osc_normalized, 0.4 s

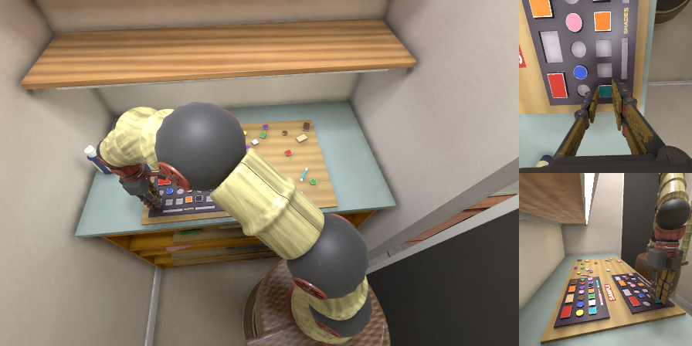R 493 427 44, 1 0 -100, -98 17 -1, 24. Camera 43 177 780, 52 -15 -84, -28 -96 0

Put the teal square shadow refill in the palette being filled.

[0.002, 0.000, -0.002, 0.000, 0.000, 0.000, 0.41]
